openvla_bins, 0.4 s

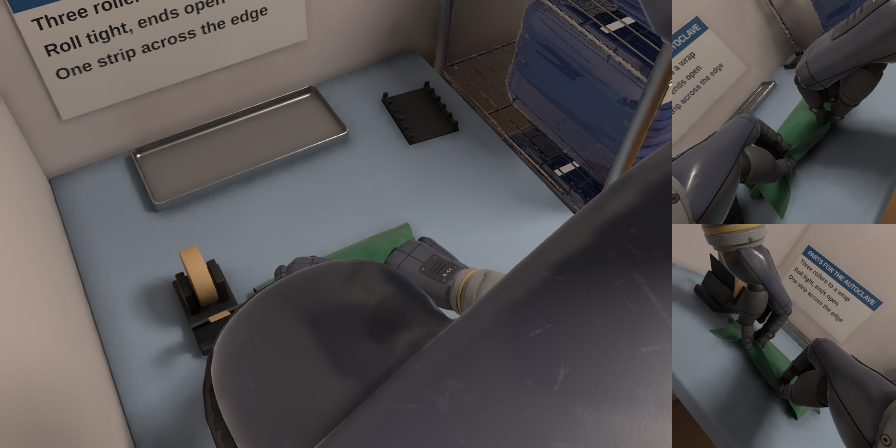R 70 92 912, -31 33 89, -69 -73 3, 0, tips 10 42 125, 17 51 125, 6 46 63, -10 43 56, -22 42 51. L -16 110 901, 5 42 91, -4 91 -42, 0, tips 18 -43 125, 25 -53 127, 5 -45 124, -10 -43 56, -22 -42 51. Base. Camera 1643, -3 -62 -78

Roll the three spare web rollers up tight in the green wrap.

128 127 129 128 128 128 0 128 128 128 128 128 128 128 128 128 128 128 128 128 128 128 128 128 128 128 128 128 0 128 128 128 128 128 128 128 128 128 128 128 128 128 128 128 128 128 128
